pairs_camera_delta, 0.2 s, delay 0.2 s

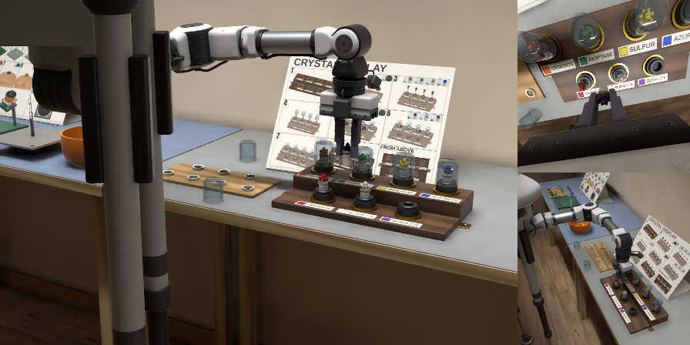R 183 -46 1579, 0 95 30, 87 15 -47, 21. Base. Camera 1355, 0 -96 -29

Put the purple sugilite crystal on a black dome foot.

position x=+88 y=+11 z=-49 rotation rx=-0.2 ry=+0.1 rz=-0.3 grip=-5 | base forward=+0 left=+0 turn_left=+0.0
